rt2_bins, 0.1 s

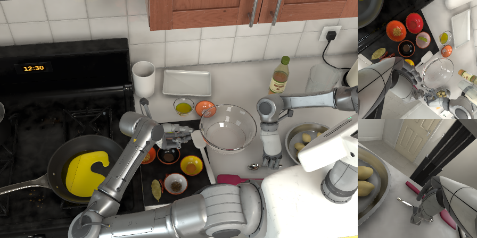R 472 -74 33, 0 0 -100, -100 2 0, 9, tips 17 33 122, 18 69 124, 6 47 80, -10 44 72. L 507 244 223, 9 -98 -18, -15 -19 97, 21, tips 15 -32 134, 25 -69 135, 7 -70 135, -11 -44 71. Camera -351 432 1433, 60 -11 -79, -14 -99 3

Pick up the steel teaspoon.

0 128 129 124 128 128 128 231 128 128 128 128 128 128 128 128 128 128 128 128 128 128 128 128 128 128 203 128 128 128 128 128 128 128 128 128 128 128 128
